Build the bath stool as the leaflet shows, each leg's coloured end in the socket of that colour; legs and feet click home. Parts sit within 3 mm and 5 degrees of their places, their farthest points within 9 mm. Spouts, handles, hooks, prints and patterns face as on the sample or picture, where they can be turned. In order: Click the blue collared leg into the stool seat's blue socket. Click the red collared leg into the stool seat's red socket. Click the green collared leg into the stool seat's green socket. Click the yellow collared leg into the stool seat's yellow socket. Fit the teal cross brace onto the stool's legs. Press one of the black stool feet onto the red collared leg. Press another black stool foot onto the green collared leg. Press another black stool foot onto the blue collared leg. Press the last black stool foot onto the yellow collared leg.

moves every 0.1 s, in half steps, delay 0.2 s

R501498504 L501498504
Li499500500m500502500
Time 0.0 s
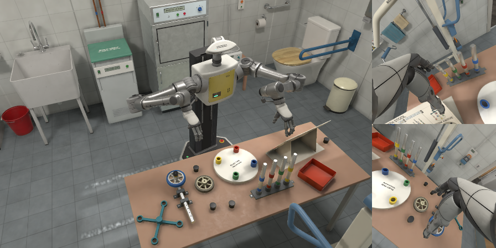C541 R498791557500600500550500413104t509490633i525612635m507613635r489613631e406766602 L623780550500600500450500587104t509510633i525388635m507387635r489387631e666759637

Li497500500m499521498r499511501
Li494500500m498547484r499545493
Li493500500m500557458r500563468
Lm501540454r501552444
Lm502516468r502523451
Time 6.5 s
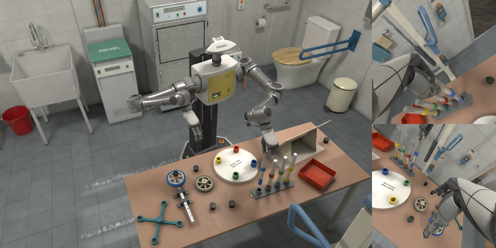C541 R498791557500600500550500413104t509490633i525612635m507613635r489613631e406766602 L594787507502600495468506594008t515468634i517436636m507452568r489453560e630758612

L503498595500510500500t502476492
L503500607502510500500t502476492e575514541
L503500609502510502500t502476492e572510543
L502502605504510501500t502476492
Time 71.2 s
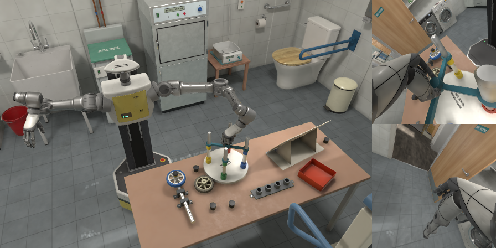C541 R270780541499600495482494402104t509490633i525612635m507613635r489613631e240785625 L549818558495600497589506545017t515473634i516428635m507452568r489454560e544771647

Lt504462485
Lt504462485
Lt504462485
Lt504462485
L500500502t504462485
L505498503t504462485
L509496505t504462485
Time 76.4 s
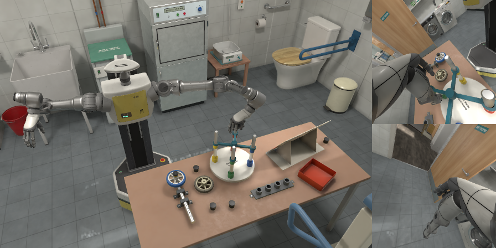C541 R269780541499600495482494402104t509490633i525612635m507613635r489613631e241785626 L560787561495600497589506545038t512487634i516412635m507453580r489456571e544760641

L498474500
L498484502
L498490502
hold
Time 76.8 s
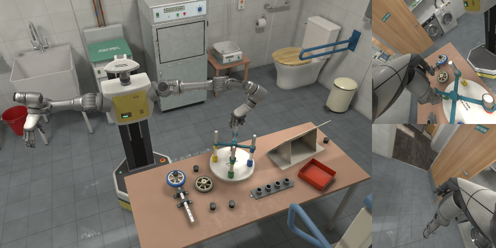C541 R270780541499600495482494402104t509490633i525612635m507613635r489613631e241785626 L560780561495600498589505545038t512487634i516412635m507453580r489456571e544758639

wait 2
R498498502 L500496502
R498486502e499488496 L498486502e500488498
R498470502e499470496 L498470502e500470500
R500454502e499454496 L498452502e500456498
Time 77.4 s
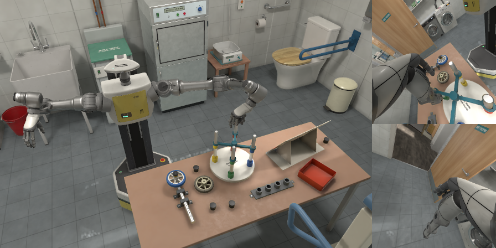C541 R269779541499600495482494402104t509490633i525612635m507613635r489613631e240784626 L560779561495600498589505545038t512487634i516412635m507453580r489456571e543757638

R498446502e497446496 L501444504e502452498
R498446502e497448496 L498446502e499454496
R498456502e499456496 L498456502e499458496
R498464502e500464498 L498462502e500464498
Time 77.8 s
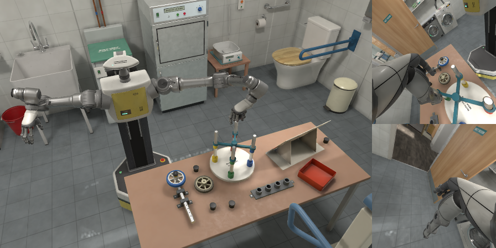C541 R270770541499600495482494402104t509490633i525612635m507613635r489613631e240774625 L560770561495600498589505545038t512487634i516412635m507453580r489456571e543748638

R498468502e500468500 L500468502e500468500
R498478502e503474504 L500478502e500472502
hold
L498498502
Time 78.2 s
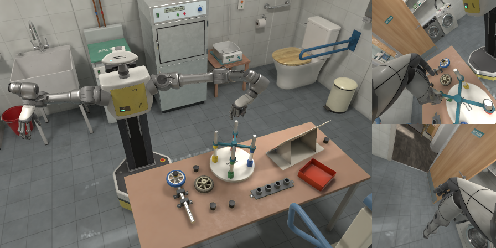C541 R270762541499600495482494402104t509490633i525612635m507613635r489613631e240768625 L560763561495600498589505545038t512487634i516412635m507453580r489456571e543741638

hold
hold
hold
B501502501
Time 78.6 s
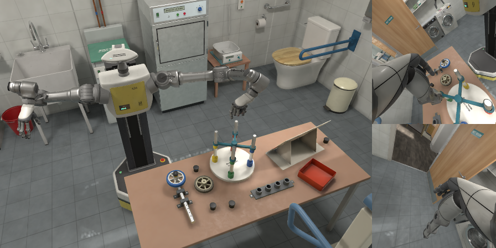C541 R270762541499600495482494402104t509490633i525612635m507613635r489613631e240768625 L560763561495600498589505545038t512487634i516412635m507453580r489456571e543740638

B502507503
B503514506
B505521509
B506528512
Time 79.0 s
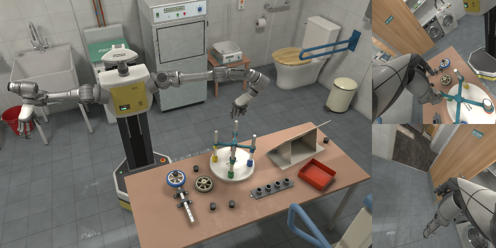C541 R271762540499600495483495402104t509490633i525612635m507613635r489613631e243768625 L562762562496600498589505545038t512487634i516412635m507453580r489456571e546740640

R507496503 B508534515
B509540517
B511546519
B511552522
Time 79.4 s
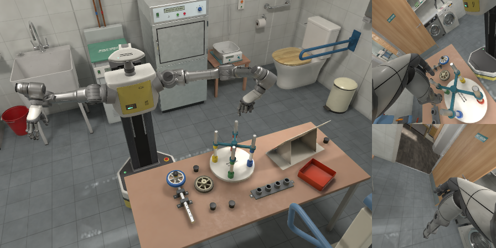C541 R288762538499600495486494401104t509490633i525612635m507613635r489613631e257768620 L577762570496600498587505549038t512487634i516412635m507453580r489456571e560740648

B512557525
B513561527
B515565528
B515568529
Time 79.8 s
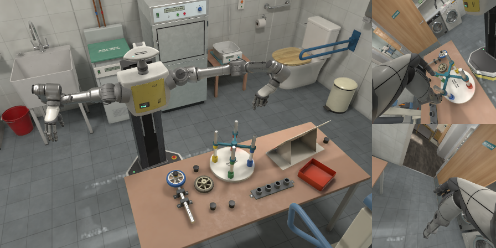C541 R316762535499600495493495400104t509490633i525612635m507613635r489613631e282768615 L603762585496600498584505554038t512487634i516412635m507453580r489456571e582740663

B515571530
B515573531
B516575532
B517576533
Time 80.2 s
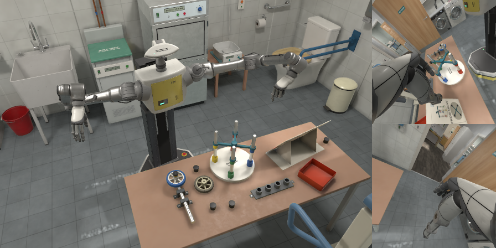C541 R354762533500600495501495400104t509490633i525612635m507613635r489613631e314768611 L636762608496600497579505561038t512487634i516412635m507453580r489456571e608740684

B517576533
B516576533
B515575532
B515573532
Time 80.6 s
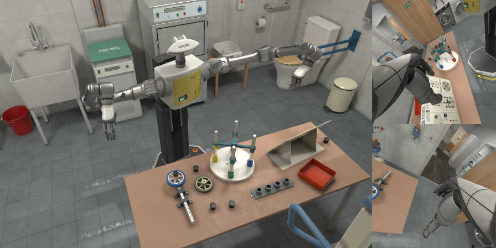C541 R396762535500600495510495401104t509490633i525612635m507613635r489613631e349768609 L670763636496600497573505568038t512487634i516412635m507453580r489456571e635740709

B515571531
B515568530
B514564527
B514560526
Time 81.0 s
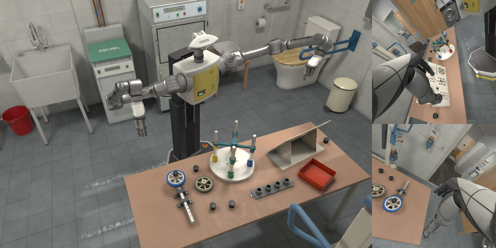C541 R436762542501600494519494402104t509490633i525612635m507613635r489613631e381768610 L699762667496600496567505574038t512487634i516412635m507453580r489456571e657740736

B513556524
B511551522
B510545519
B509539517
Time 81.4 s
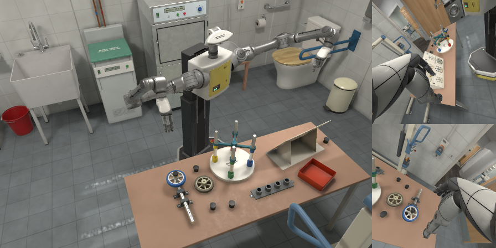C541 R468762549501600494526494404104t509490633i525612635m507613635r489613631e407768613 L721763692496600496561505579038t512487634i516412635m507453580r489456571e674740757

B508533514
B506527512
B505520509
B503513506
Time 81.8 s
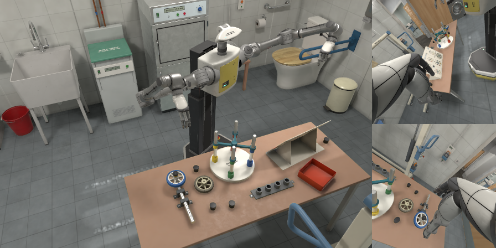C541 R487762555501600495531494405104t509490633i525612635m507613635r489613631e423768616 L734763710497600496558505582038t512487634i516412635m507453580r489456571e683740771

hold
hold
hold
hold
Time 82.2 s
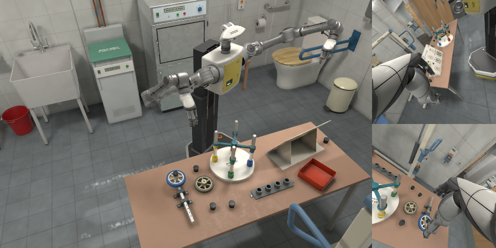C541 R494762557501600494532494405104t509490633i525612635m507613635r489613631e426768617 L738763716497600496556505582038t512487634i516412635m507453580r489456571e685740775

hold
hold
hold
hold
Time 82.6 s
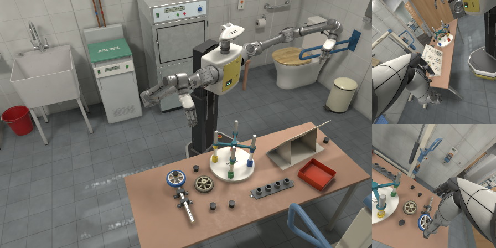C541 R493762557501600495532494405104t509490633i525612635m507613635r489613631e426768616 L737762715497600496556505582038t512487634i516412635m507453580r489456571e685740775

hold
L497502482t500501500i500498500
L498508460
L497518432500496500500
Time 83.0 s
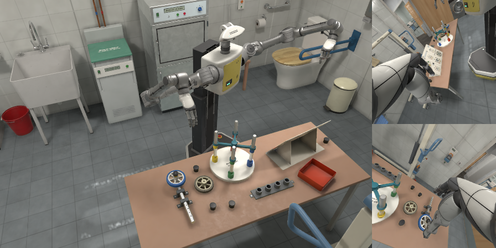C541 R493762557501600495532494405104t509490633i525612635m507613635r489613631e426768616 L737762715497600496556505582038t512487634i516412635m507453580r489456571e686741774

L496526410500492500500
L496534397500488500500
L497542393500486498500
L497548393498486498500
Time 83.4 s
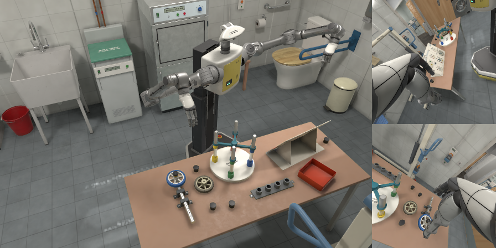C541 R493762557501600495532494405104t509490633i525612635m507613635r489613631e426768616 L737767700497600496553505584039t512487634i516410635m507453580r489456571e689745766

L496552395498486498500
L496558397498484498500e513530455
L496564399498484498500e513534451
L497568403498484498500
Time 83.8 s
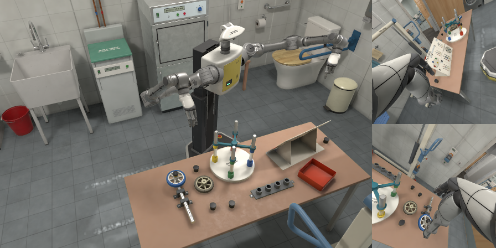C541 R493762557501600495532494405104t509490633i525612635m507613635r489613631e426768617 L737777678497600496545505589039t512487634i516410635m507453580r489456571e693752756

L497570405498484498500
L497568407498484498500
L497570407498486498500
L497572407500486498500
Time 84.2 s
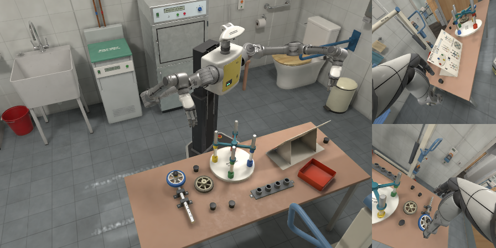C541 R493762556501600495532494405104t509490633i525612635m507613635r489613631e426768616 L737791658498600496535505594039t512487634i516410635m507453580r489456571e695760745

L497572405500484498500
L497572405498484498500
L497572407498484498500
L498574409500486498500
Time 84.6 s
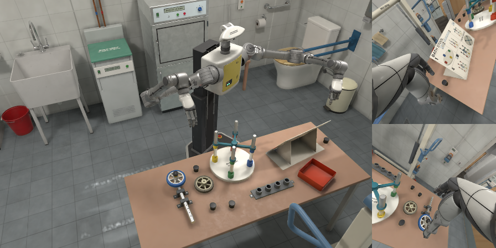C541 R493762556501600495532494405104t509490633i525612635m507613635r489613631e426768617 L737806638498600496525505597039t512487634i516410635m507453580r489456571e695769731

L498576411500486498500e483528420
L498584421498484498500
L498594434498484498500
L498606452500484498500
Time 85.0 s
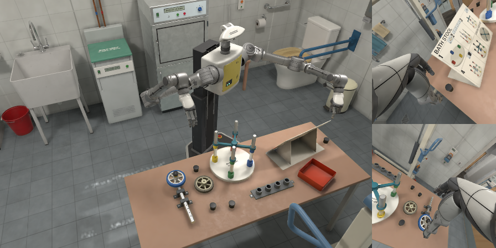C541 R493762556501600495532494405104t509490633i525612635m507613635r489613631e426768617 L736821620498600496515505599039t512487634i516410635m507453580r489456571e692775715

L499610466499486496500
L499602484499488496500
L499584496
L500560502
